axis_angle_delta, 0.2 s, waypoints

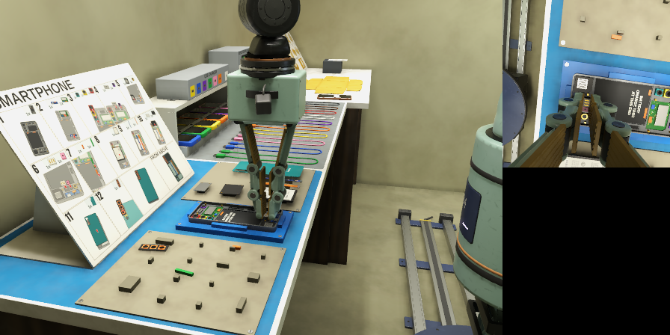R 533 275 842, 0 1 -100, 100 1 0, 9. Camera 363 976 1181, 26 -90 -35, -96 -27 -1

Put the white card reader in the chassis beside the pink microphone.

position: 0.0 0.0 -0.2; rotation: -0.98 0.18 -0.03 0.6; gripper: 0.7
